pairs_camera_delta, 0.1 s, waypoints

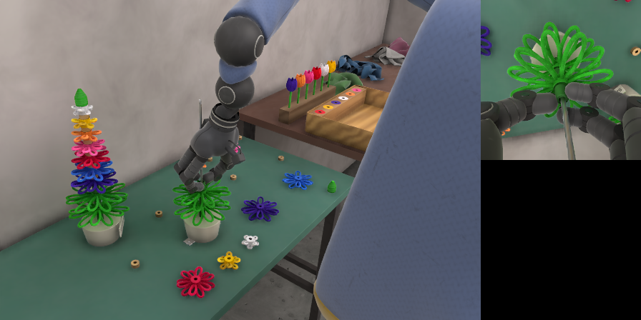R -94 54 988, -32 73 60, -76 19 -63, 3, tips 0 -15 159, 15 14 161, -15 6 158. Camera 674, 3 -87 -49

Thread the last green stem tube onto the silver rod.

position x=+1 y=-6 z=-2 rotation rx=+0.1 ry=+0.0 rz=+0.0 grip=+5 thumb thumb_x=+0 thumb_y=-3 thumb_z=+0 index index_x=+0 index_y=+3 index_z=+0 middle middle_x=+0 middle_y=+3 middle_z=+0
